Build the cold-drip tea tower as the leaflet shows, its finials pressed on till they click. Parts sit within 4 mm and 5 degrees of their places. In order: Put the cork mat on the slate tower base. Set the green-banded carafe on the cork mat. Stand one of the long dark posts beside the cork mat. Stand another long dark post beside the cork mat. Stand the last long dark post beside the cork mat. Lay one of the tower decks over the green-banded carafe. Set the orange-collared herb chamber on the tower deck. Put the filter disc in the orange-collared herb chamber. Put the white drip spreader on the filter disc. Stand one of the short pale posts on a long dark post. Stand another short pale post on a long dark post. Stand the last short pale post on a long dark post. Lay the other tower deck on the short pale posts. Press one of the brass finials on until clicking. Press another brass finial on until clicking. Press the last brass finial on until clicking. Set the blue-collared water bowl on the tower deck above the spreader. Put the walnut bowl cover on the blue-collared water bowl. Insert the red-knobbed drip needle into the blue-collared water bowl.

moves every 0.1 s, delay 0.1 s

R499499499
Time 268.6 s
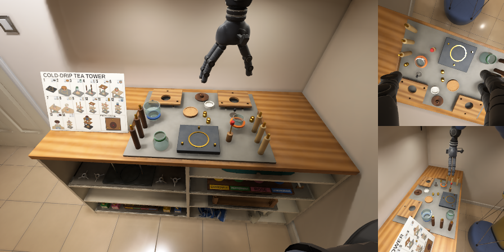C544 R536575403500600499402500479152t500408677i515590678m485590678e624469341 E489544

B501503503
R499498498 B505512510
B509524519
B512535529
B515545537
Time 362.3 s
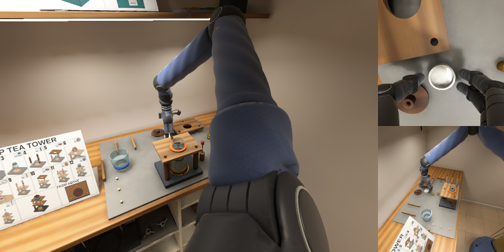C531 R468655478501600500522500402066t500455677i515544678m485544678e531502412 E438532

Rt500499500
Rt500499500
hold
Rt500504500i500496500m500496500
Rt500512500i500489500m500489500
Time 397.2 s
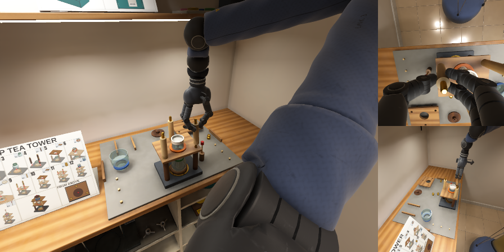C531 R510593409501600499406501466013t500482675i515517677m485518678e606477367 E438532

hold
R501499499
R501500498501500501500
R501502498501500502500
R501503498
R501503498500501502500
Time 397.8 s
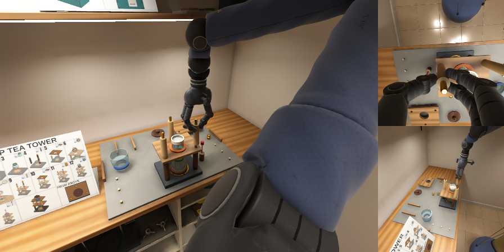C531 R510594408500600500406500465013t500482675i515517677m485518678e607478366 E438532

R500504499
R500504499500500501500m500486495
R500504499
R500504498
R500503498
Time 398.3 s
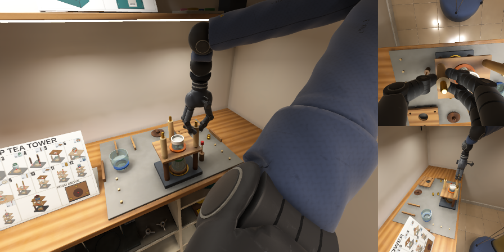C531 R510597408497600500406498466013t500482675i515517677m485518678e609480367 E438532

R500501498
R500501499
R500501499
hold
R500499498
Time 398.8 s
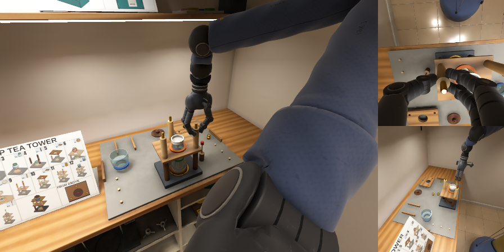C531 R510599408497600500406497466013t500482675i515517677m485518678e609481367 E438532

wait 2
Rt500511496i500492498m500490496
R500498499t500504499i500497499m500496499
R500497499t500499500i500501500m500501500
R500495499t500498500i500502500m500502500
R500487498t500497500i500503500m500503500
R500478498t500496500i500504500m500504500
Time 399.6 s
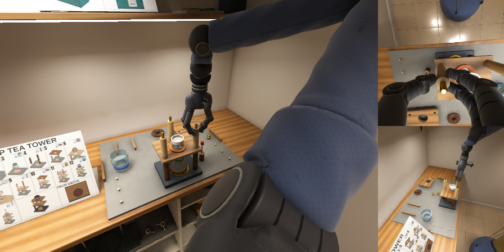C531 R510598408497600500406498466017t500480676i515519677m485519678e609481367 E438532

R500471498t500487500i500513500m500514500
R501470500t500480500i500521500m500520500
R503477506t500474501i500526501m500526500
R503487514t500473501i500528501m500527500
R504500526t500479500i500522500m500521500
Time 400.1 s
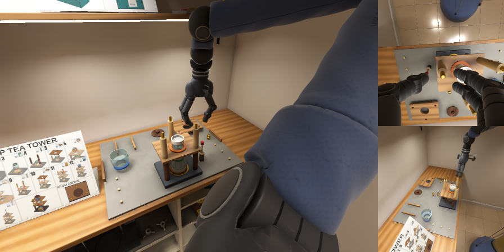C531 R510585410497600500406498466056t500460677i515538678m485539678e609475362 E438532

R504510535
R503517542
R500521545501499499500
R498523546501498499500t500499500
R495525545501498499500e478514530
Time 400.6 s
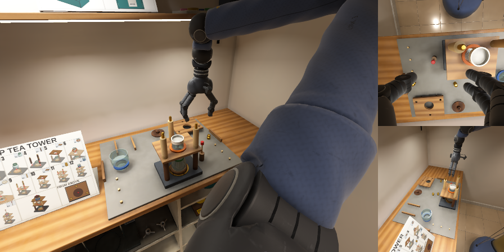C531 R512591430498600499406497465098t500439677i515560678m485559678e603478371 E438532

R493526544502497500500
R492526543502497500500
R490527542502497499500
R488528542502497499500
R486528539501497500500
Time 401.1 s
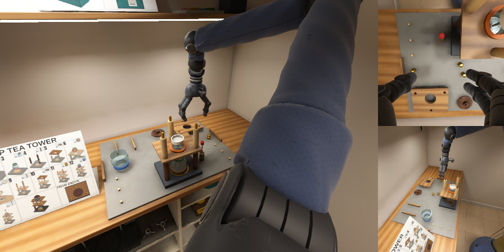C531 R508606454499600499408498461098t500439677i515560678m485559678e590487387 E438532

R485526536501497500500e475531530
R485523531502498500500e478532527
R486521526502498500500
R487519524
R487517522501499500500
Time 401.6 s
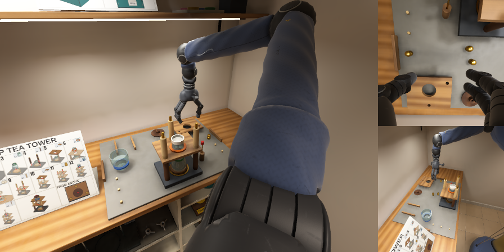C532 R500620473500600499410499456098t500439677i515560678m485559678e576500401 E438532

R487517520501499500500
R487517519
R487517518501499500500
R486517518
R485517517
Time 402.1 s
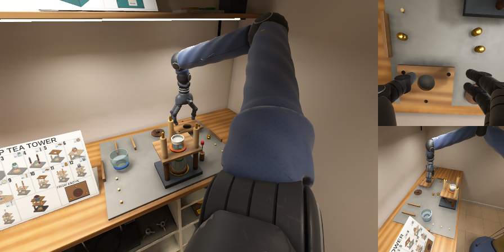C532 R493631485501600499411500454098t500439677i515560678m485559678e563506408 E438532

R486518516e469507510
R487520515e468507509
R487520513501499501500
R491518508
R497513502
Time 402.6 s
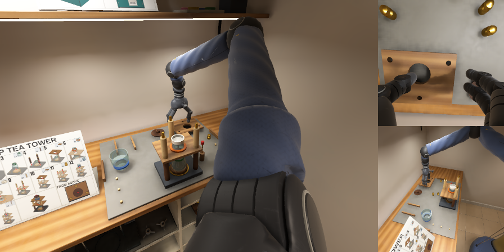C532 R485642495501600499411500454098t500439677i515560678m485559678e546509413 E438532

R499505499
R500499498
hold
hold
R501507498t500505500i500495500m500496500
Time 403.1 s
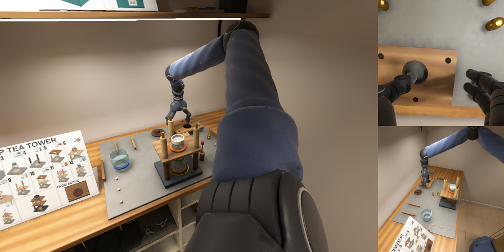C532 R484646496500600499412500453098t500439677i515560678m485559678e545511414 E438532

R500515497501501500500t500512500i500488500m500489500
R501516497i500488500m500489500
R501512498t500508500i500488500m500488500
R500505498t500509500i500488500m500488500
Rt500511500i500489500m500488500
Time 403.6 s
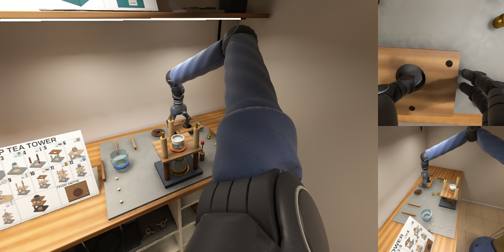C532 R484653495500600500411500454076t500450677i515548678m485549678e545515415 E438532

Rt500510500i500495500m500495500
Rt500501500i500499500m500499500
Rt500510498i500492499m500491498
Rt500521495i500483497m500482496
Rt500530491i500476494m500475494
Rm500477494
Rt500530491i500477494m500476494
Rt500528492i500477495m500477495
Ri500478495
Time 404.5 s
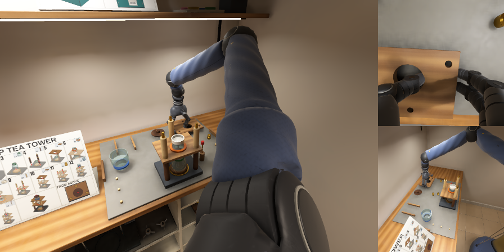C532 R484654495500600500411500454059t500458676i515540678m485540678e545515415 E438532

R500496498t500527493m500478495
Ri500479495
Rt500526493
R501497499m500479495
hold
R501493498
R501485498
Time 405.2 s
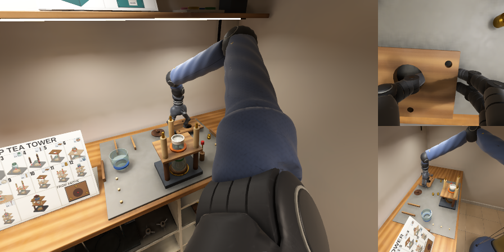C532 R484654495500600500411500454059t500458676i515540678m485540678e545515415 E438532

R503473496
R506462492
R510459487e515489494
R513463483500500499500e520493494
R514468482
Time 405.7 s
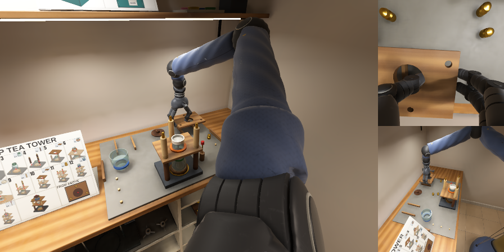C532 R487638491499600500411500454059t500458676i515540678m485540678e553509412 E438532

R514471481e515487491
R513471479e509475487
R513471477e504466484
R514470475e506467483
R515470472e513475484
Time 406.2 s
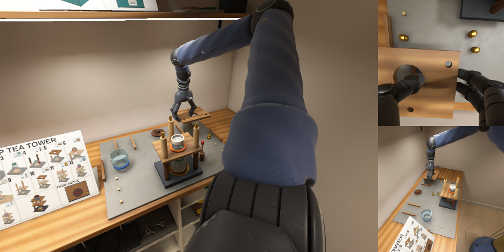C532 R494623481500600500411500454059t500458676i515540678m485540678e564498404 E438532

R515469470
R514467466
R512465461
R509463458
R507464457
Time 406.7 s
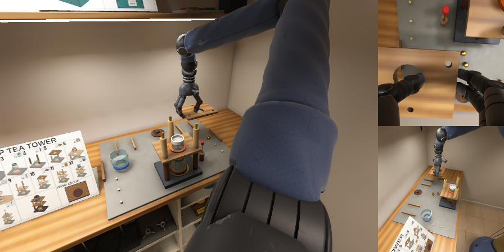C532 R501606463500600501411500455059t500458676i515540678m485540678e577485392 E438532

R503465456
R500466456e510480478
R496467455
R492467454499500499500
R487469454
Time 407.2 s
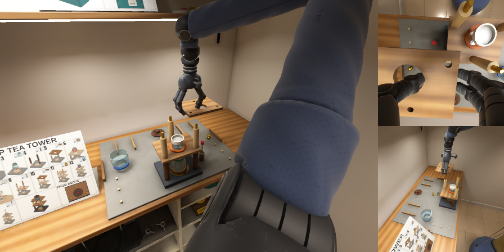C531 R502589440500600501411500455059t500458676i515540678m485540678e588473378 E438532

R483472455
R479474456
R475477456
R470482456e488490499
R467487458e483491503
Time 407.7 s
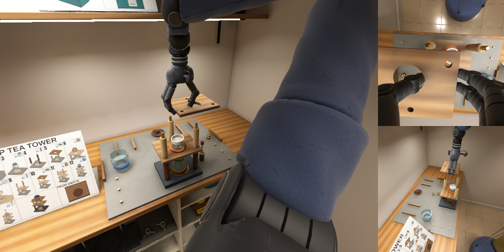C531 R491576416501600501411501455059t500458676i515540678m485540678e589466370 E438532

R466495463e481496509
R469504470
R476514479
R483520487
R491518493
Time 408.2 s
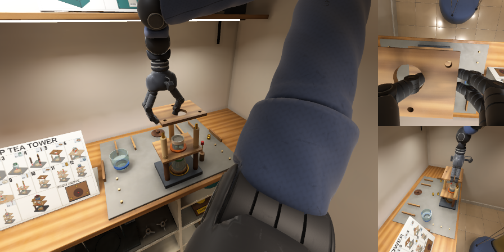C531 R477579401502600500411501455059t500458676i515540678m485540678e580463374 E438532

R497513496
R500506497
R500500498500500500500
hold
hold
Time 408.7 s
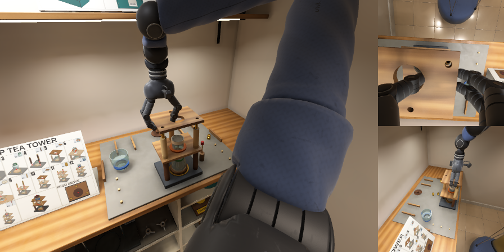C531 R475584400501600499411500455059t500458676i515540678m485540678e578467378 E438532

hold
hold
R501499498
hold
R500499499
R500498499
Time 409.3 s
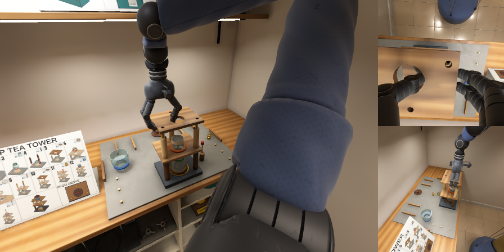C531 R475584400501600499411500455059t500458676i515540678m485540678e578467378 E438532

hold
hold
R500499498
R500500497
R499501497502500500500
R500502497
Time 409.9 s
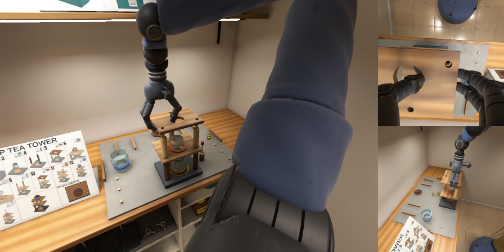C531 R475585400501600500411501455059t500458676i515540678m485540678e578467379 E438532

R500503498
R500504498
R500504498501500500500
R501504498
R501503498
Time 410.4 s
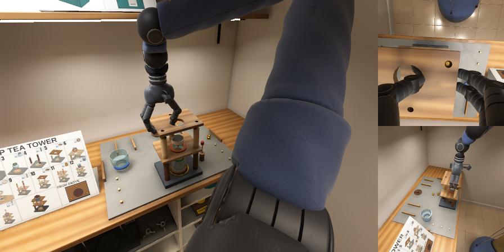C531 R475588399500600501411501455059t500458676i515540678m485540678e578468380 E438532

R500503498
R500503498
R500504499
R500504499
R501503498
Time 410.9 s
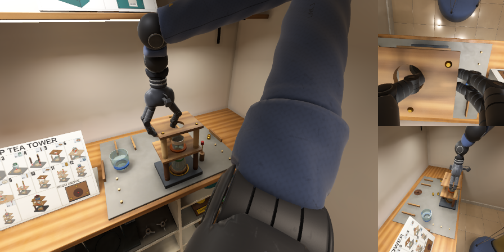C531 R474591399500600501411501455059t500458676i515540678m485540678e578470382 E438532

R501502498
R500501498
R500501499
hold
hold
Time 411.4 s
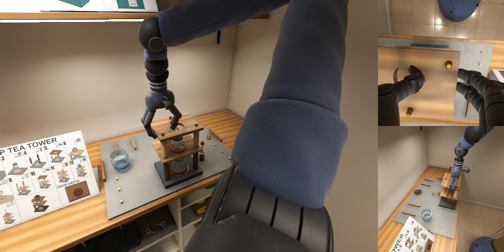C531 R475593399500600501411501455059t500458676i515540678m485540678e577471383 E438532

hold
Rt500513497i500489498m500489498
R500498498t500499500i500499500m500499500
R500497498t500499500i500501500m500501500
R501495498t500498500i500503500m500503500
R501487498t500498500i500504500m500504500
R500479499t500493500i500509500m500509500
R496476501500498500500t500492500i500509500m500509500
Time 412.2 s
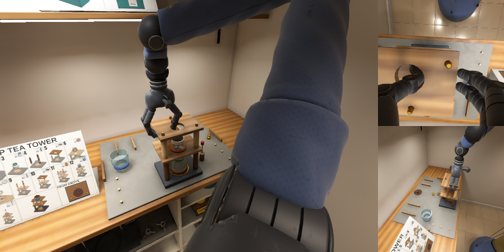C531 R475591399501600501411501455065t500455676i515542678m485543678e578470381 E438532

R493478503500496500500t500494500
R488485507500492500500e488490497
R485492510500488500500
R485496511500485500500
R487497510500483500500
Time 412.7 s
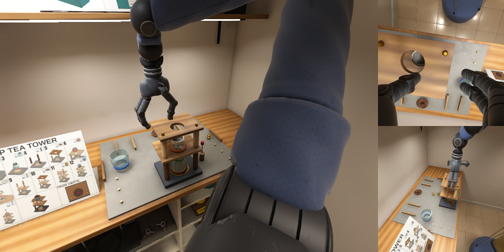C531 R469582403500600501417501444081t500447676i515551678m485551678e573464379 E438532

R489497509500482500500
R490497507500482500500
R491498507501482500500
R492498507501482501500
R493498507500482501500
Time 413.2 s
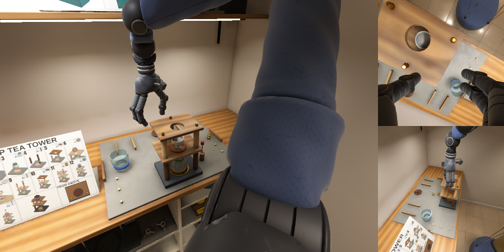C531 R463582408501600501440501420081t500447676i515551678m485551678e565460379 E438532

R494497508500482500500
R494498507500482500500
R494498506500482500500
R495498506501482500500
R496497507501482500500
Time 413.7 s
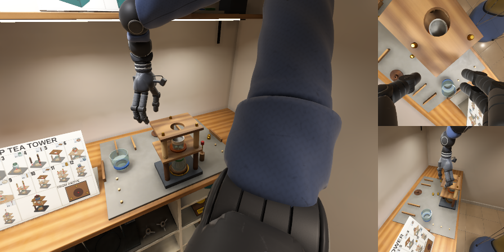C531 R459581413500600500471500404081t500447676i515551678m485551678e560458379 E438532

R496497507500482500500e495504506
R496498507500483500500e498512512
R497499507500483500500e497509509
R497498507501482500500e494502503
R497497506501482500500
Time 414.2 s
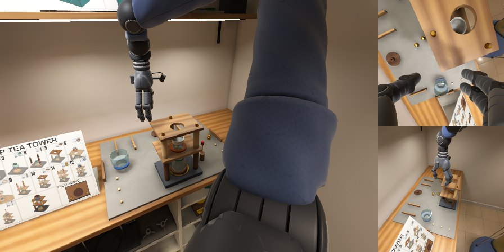C531 R457581418500600500505500400081t500447676i515551678m485551678e557459381 E438532

R498497506500482500500
R499497507500482500500
R499498508501482500500
R500498508501482500500e498505506
R500498506500484500500e503513512
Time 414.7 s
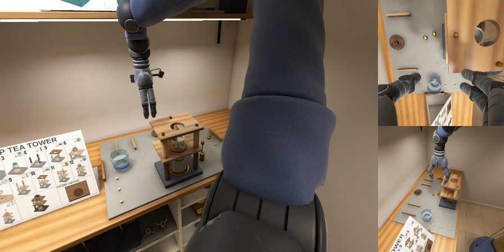C531 R456580423500600500539500408081t500447676i515551678m485551678e553457380 E438532

R501499504500490500500e503511511
hold
hold
hold
hold
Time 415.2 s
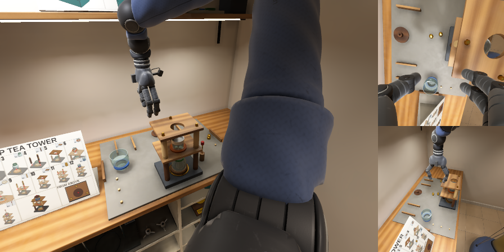C531 R456581425500600500553500415081t500447676i515551678m485551678e554460382 E438532

R500498498
hold
R500498498
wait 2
R501498502500492500500
R502498507500485500500
R502498508500482500500
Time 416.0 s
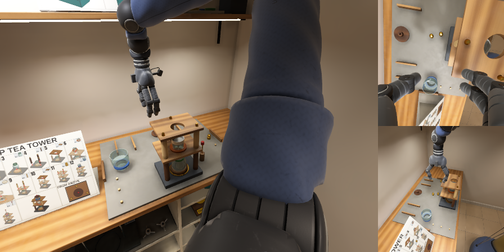C531 R455580425500600500557500418081t500447676i515551678m485551678e554459382 E438532

R503499507501482500500
R504499507501482500500
R504499507500482501500
R505499507500482500500
R506500506501482500500e502507505
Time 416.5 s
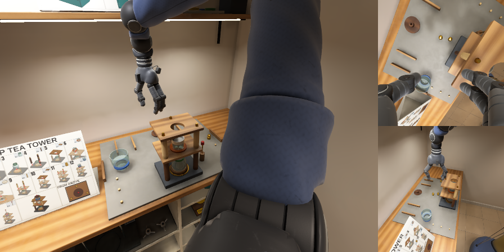C531 R457581430500600500582500442081t500447676i515551678m485551678e552457381 E438532

R506501506501482500500e508515511
R507502506500482500500e506512509
R507502506500482500500e501503503
R507502505500482500500
R508502505500482500500
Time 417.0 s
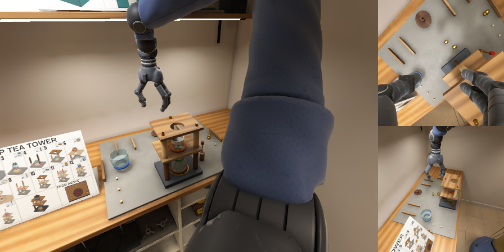C531 R460582434500600500596500474081t500447676i515551678m485551678e554460382 E438532

R509504505501483500500
R509505505501483500500
R510506505500482500500
R511508505500482500500
R512510504501483500500
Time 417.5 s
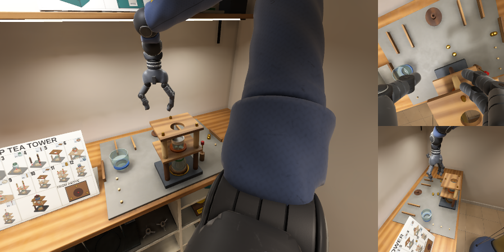C531 R465585438500600500600500507081t500447676i515551678m485551678e555459381 E438532

R513513504501484500500
R515517505500486500500
R519528507500492499500
R521539507
R520546506
